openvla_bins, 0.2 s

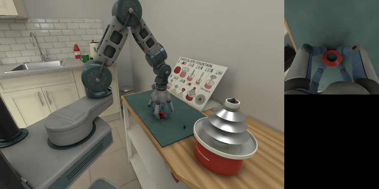R 104 113 760, 3 90 44, 91 17 -39, 49, tips 0 -33 158, 34 0 158, 0 35 157, -33 0 158. Base. Camera 468, -3 -90 -44

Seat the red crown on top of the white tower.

128 127 127 128 128 128 48 128 134 125 118 128 124 128 118 124 137 128 124 128 128 128
